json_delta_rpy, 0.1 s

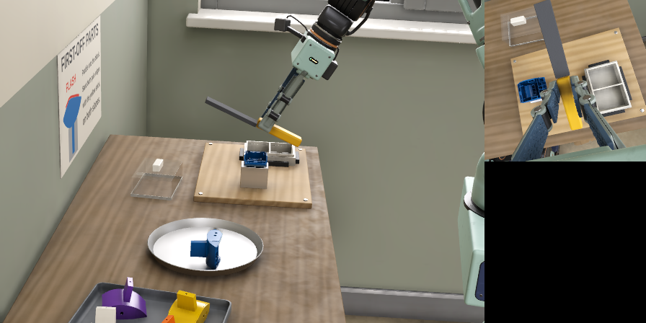R 460 -370 945, 48 9 -87, 18 -98 0, 21. Base. Camera 215 1124 1427, 18 -92 -36, -98 -21 5

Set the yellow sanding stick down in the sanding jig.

{"arm": {"position": {"x": -1.4, "y": 1.0, "z": -5.8}, "rotation": {"roll": -0.5, "pitch": 2.0, "yaw": 0.0}, "grip": 0.00}}
